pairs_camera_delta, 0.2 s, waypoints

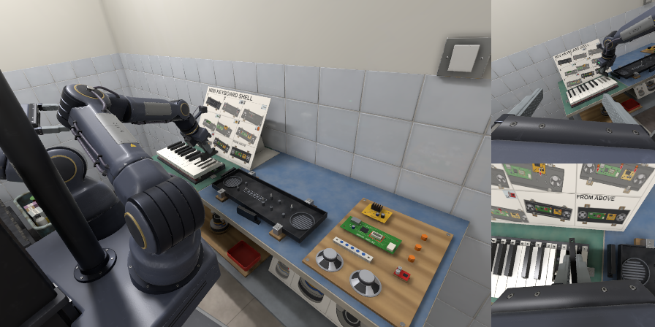R -154 -56 1022, 37 56 74, 79 23 -56, 10. L -640 -163 889, 86 -14 49, 43 72 -55, 110. Base. Camera 546, -10 -86 -51

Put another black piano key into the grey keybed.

R: position x=-32 y=+0 z=+25 rotation rx=+1.0 ry=+7.5 rz=+4.9 grip=-10 | L: position x=+1 y=+0 z=+0 rotation rx=+0.1 ry=+0.0 rz=+0.0 | base forward=+0 left=+1 turn_left=+0.0
